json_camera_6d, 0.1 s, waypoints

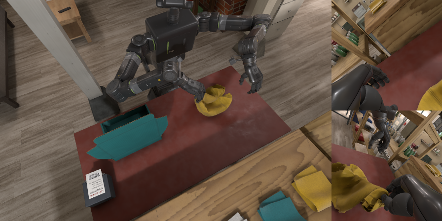R 163 -78 883, 21 50 84, 95 10 -30, 0, tips 24 57 119, 21 72 125, 6 42 122, -12 55 122, -27 57 110. L 439 -126 917, 5 48 87, -50 -75 44, 51, tips 15 -14 124, 21 -80 125, 4 -79 125, -12 -81 122, -27 -83 109. Base. Camera 932, -5 -48 -88
{"right": {"position": [0.163, -0.078, 0.883], "rotation": [0.237, -0.858, 0.455, 0.949, 0.104, -0.298], "gripper": 0.000, "thumb": [0.024, 0.057, 0.119], "index": [0.021, 0.072, 0.125], "middle": [0.006, 0.042, 0.122], "ring": [-0.012, 0.055, 0.122], "little": [-0.027, 0.057, 0.110]}, "left": {"position": [0.439, -0.126, 0.917], "rotation": [-0.867, 0.455, -0.206, -0.497, -0.749, 0.438], "gripper": 0.051, "thumb": [0.015, -0.014, 0.124], "index": [0.021, -0.080, 0.125], "middle": [0.004, -0.079, 0.125], "ring": [-0.012, -0.081, 0.122], "little": [-0.027, -0.083, 0.109]}, "base": [0.000, 0.000, 0.000]}

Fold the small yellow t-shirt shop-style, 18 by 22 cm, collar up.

{"right": {"position": [0.163, -0.078, 0.883], "rotation": [0.238, -0.858, 0.455, 0.949, 0.105, -0.298], "gripper": 0.000, "thumb": [0.020, 0.076, 0.107], "index": [0.020, 0.056, 0.121], "middle": [0.005, 0.037, 0.119], "ring": [-0.012, 0.055, 0.122], "little": [-0.027, 0.058, 0.110]}, "left": {"position": [0.424, -0.116, 0.933], "rotation": [-0.852, 0.476, -0.219, -0.522, -0.736, 0.431], "gripper": 0.051, "thumb": [0.015, -0.013, 0.124], "index": [0.021, -0.079, 0.125], "middle": [0.004, -0.080, 0.125], "ring": [-0.012, -0.081, 0.122], "little": [-0.027, -0.083, 0.109]}, "base": [0.000, 0.001, 0.000]}
